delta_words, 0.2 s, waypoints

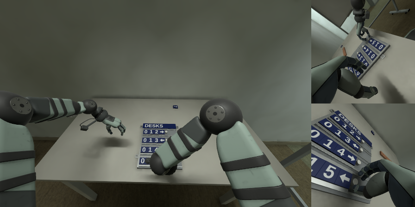R 70 600 272, 0 100 0, 39 0 92, 22, tips 12 23 104, 20 59 105, 4 56 105, -9 34 54. L -214 504 375, 0 100 0, -100 0 2, 48, tips 13 -9 105, 20 -69 106, 5 -69 105, -8 -34 55. Base. Camera 642, 0 62 78, 100 0 0

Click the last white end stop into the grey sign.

R left 1 up 3 away 1 tipaway 0 close 9t501505501i500495500m501496501r500500500 L right 0 open 1t500500500i500499500m500500500r500500500 B500500500
